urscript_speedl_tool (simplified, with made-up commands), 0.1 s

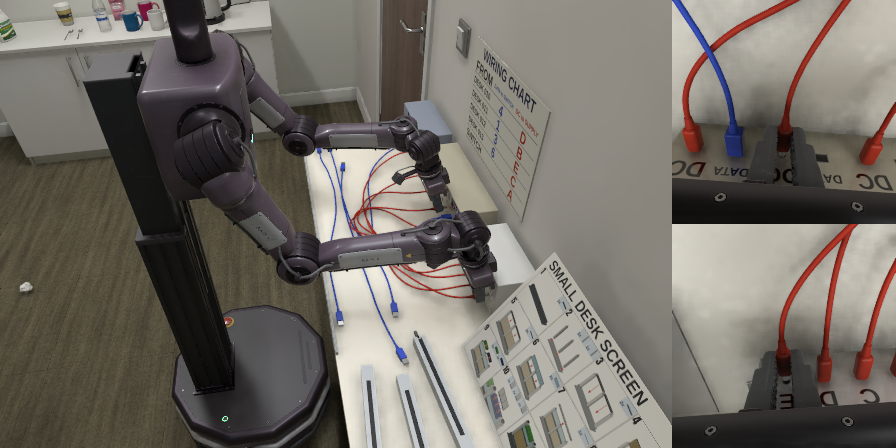R 291 901 779, 22 97 3, -14 0 99, 12. L 247 899 1106, 26 97 3, -13 0 99, 12. Base. Camera 1699, -3 65 76, 100 4 0

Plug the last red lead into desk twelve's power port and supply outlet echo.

right: speedl(in_tool([-0.044, 0.001, 0.007, 0.02, -0.05, 0.00]), a=5)
right: rq_move(255)
left: speedl(in_tool([-0.048, 0.003, 0.008, -0.02, -0.09, 0.01]), a=5)
left: rq_move(255)
set_base([0.000, 0.000, 0.00])
